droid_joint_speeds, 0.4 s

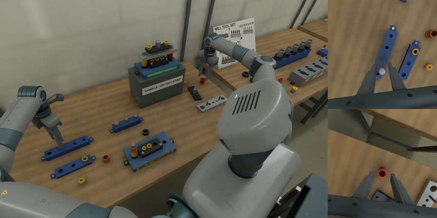R joints 83 66 -83 64 -93 89 -91, 615 -659 61, 0 0 -100, -100 0 0, 49. L joints 94 37 -94 78 93 -89 -34, 713 275 105, 0 0 -100, -97 -26 0, 32. Torso joints 695. Base. Camera 29 303 862, 48 -49 -72, -68 -73 5

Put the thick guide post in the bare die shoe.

[0.00, 0.00, 0.00, 0.00, 0.00, 0.00, 0.00, 0.61, 0.03, 0.00, 0.01, -0.01, 0.02, -0.04, 0.00, 1.00, 0.000, 0.000, 0.000, 0.000]
